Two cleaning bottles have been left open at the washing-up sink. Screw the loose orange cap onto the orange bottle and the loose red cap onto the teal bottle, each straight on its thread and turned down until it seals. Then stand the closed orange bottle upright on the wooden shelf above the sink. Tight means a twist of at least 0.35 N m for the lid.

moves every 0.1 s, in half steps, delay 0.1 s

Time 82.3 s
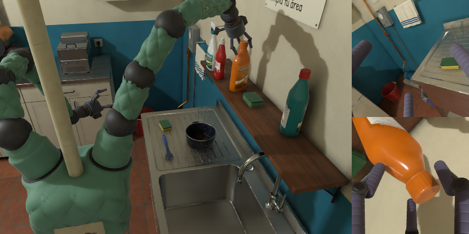C534 R582606562545584530488473595080e498559476 L414683574566500575575500434102e346603509

R491488493
R484476490
R473456482
R460438475500500500508
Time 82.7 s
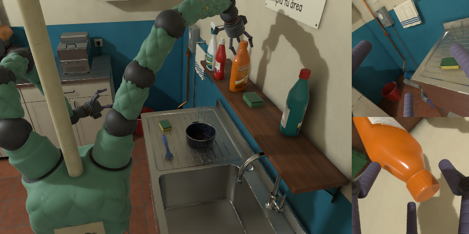C534 R581605561545584530488473596082e497558475 L414683574566500575575500434102e346603509

R441422466
R424414463500500500517
R415416460
R416428464500500500521
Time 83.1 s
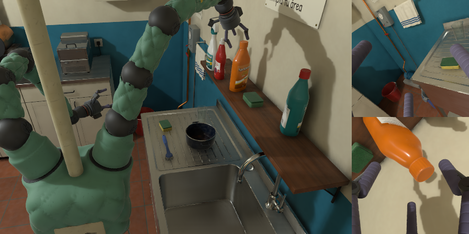C534 R573594557545584530488473595082e493554470 L414683574566500575575500434102e346603509

R433446471
R453464481
R472480488
hold
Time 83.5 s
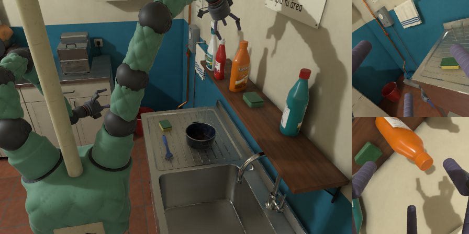C534 R561584552546584530488473595098e487550462 L414683574566500575575500434102e346603509

hold
hold
hold
hold
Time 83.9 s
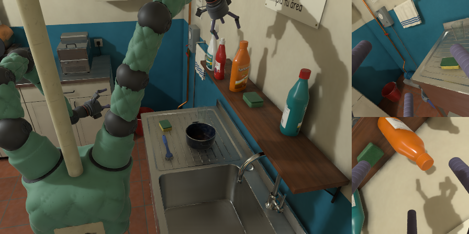C534 R560583552545584530488473596102e487550461 L414683574566500575575500434102e346603509

hold
hold
hold
hold
